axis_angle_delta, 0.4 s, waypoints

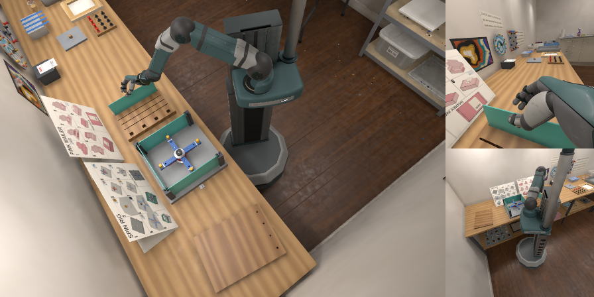R -137 -684 949, 33 -65 -69, -89 -45 0, 20, tips 15 29 125, 24 64 126, 6 64 125. Base. Camera 834 -201 2100, -43 -1 -90, 15 99 -8

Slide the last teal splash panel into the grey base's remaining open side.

position: -1.0 -0.2 -1.9; rotation: 0.84 0.43 -0.32 0.9; gripper: 2.0; thumb: 0.0 -0.1 0.0; index: 0.0 0.0 0.0
